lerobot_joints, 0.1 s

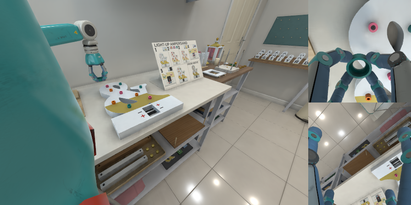R joints 99 16 -53 88 98 -109 5, 351 47 383, 0 0 -100, 0 100 0, 126, tips 0 -73 123, 72 0 123, 0 72 123, -72 0 123. L joints -20 63 29 92 -115 97 19, 234 675 111, 0 1 -100, 82 57 0, 31, tips 0 22 122, 23 0 122, 0 -22 123, -21 0 122. Torso joints 526. Base. Head 52 34. Camera 131 69 318, 51 65 -57, 78 -62 0
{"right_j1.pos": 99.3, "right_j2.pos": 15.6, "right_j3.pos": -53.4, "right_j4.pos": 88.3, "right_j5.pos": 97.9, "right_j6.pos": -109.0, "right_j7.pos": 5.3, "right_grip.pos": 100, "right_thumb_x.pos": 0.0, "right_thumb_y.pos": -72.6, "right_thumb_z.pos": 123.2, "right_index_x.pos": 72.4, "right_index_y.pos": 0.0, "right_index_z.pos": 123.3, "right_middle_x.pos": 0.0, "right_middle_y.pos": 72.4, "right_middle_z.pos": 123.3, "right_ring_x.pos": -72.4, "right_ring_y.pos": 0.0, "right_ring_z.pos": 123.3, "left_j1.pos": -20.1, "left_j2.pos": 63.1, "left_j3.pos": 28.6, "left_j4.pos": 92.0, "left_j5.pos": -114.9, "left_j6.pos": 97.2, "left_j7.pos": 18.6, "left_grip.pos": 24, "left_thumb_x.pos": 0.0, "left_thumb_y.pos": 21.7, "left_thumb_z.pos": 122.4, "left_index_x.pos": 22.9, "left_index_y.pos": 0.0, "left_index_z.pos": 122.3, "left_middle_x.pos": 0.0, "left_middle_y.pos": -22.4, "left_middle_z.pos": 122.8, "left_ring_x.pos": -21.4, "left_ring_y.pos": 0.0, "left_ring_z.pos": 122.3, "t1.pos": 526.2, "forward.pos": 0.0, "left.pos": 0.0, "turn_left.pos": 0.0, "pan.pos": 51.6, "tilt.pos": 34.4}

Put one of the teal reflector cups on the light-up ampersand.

{"right_j1.pos": 99.3, "right_j2.pos": 15.6, "right_j3.pos": -53.3, "right_j4.pos": 88.2, "right_j5.pos": 97.9, "right_j6.pos": -109.1, "right_j7.pos": 5.2, "right_grip.pos": 100, "right_thumb_x.pos": 0.0, "right_thumb_y.pos": -72.5, "right_thumb_z.pos": 123.2, "right_index_x.pos": 72.3, "right_index_y.pos": 0.0, "right_index_z.pos": 123.3, "right_middle_x.pos": 0.0, "right_middle_y.pos": 72.3, "right_middle_z.pos": 123.3, "right_ring_x.pos": -72.3, "right_ring_y.pos": 0.0, "right_ring_z.pos": 123.3, "left_j1.pos": -7.6, "left_j2.pos": 65.4, "left_j3.pos": 19.8, "left_j4.pos": 82.9, "left_j5.pos": -116.5, "left_j6.pos": 97.1, "left_j7.pos": 17.9, "left_grip.pos": 13, "left_thumb_x.pos": 0.0, "left_thumb_y.pos": 13.9, "left_thumb_z.pos": 119.4, "left_index_x.pos": 11.2, "left_index_y.pos": 0.0, "left_index_z.pos": 117.6, "left_middle_x.pos": 0.0, "left_middle_y.pos": -9.2, "left_middle_z.pos": 117.7, "left_ring_x.pos": -9.9, "left_ring_y.pos": 0.0, "left_ring_z.pos": 117.3, "t1.pos": 525.7, "forward.pos": 0.0, "left.pos": 0.0, "turn_left.pos": 0.0, "pan.pos": 51.4, "tilt.pos": 34.2}
